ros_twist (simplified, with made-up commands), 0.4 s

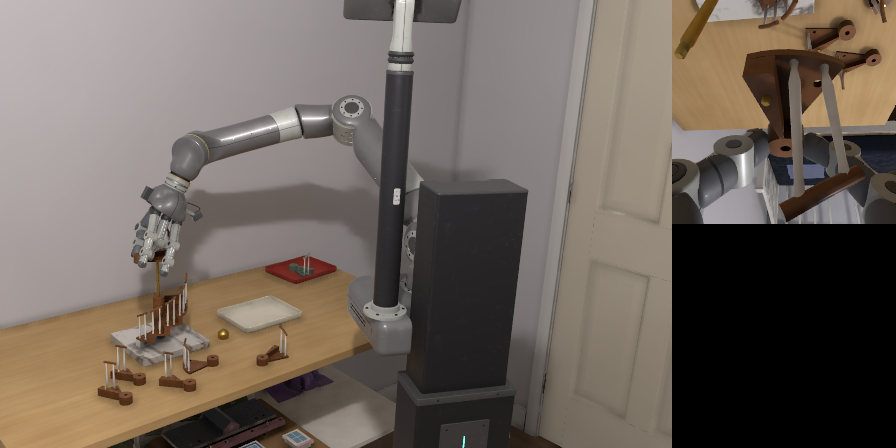R 358 639 287, -15 48 -86, -95 -31 0, 21, tips 0 -22 175, 30 95 176, 0 22 178, -30 99 175. Base. Camera -1366 643 873, 92 -26 -29, -26 -96 4

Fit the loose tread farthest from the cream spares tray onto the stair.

twist: {linear: {x: 0.167, y: -0.091, z: 0.051}, angular: {x: 0.01, y: 0.02, z: 0.47}}
gripper: {position: 0.006}
thumb: {thumb_x: 0.000, thumb_y: 0.000, thumb_z: 0.000}
index: {index_x: 0.000, index_y: 0.000, index_z: 0.000}
middle: {middle_x: 0.000, middle_y: 0.000, middle_z: 0.000}
ring: {ring_x: 0.000, ring_y: 0.000, ring_z: 0.000}
cmd_vel: {linear: {x: 0.000, y: 0.000}, angular: {z: 0.000}}
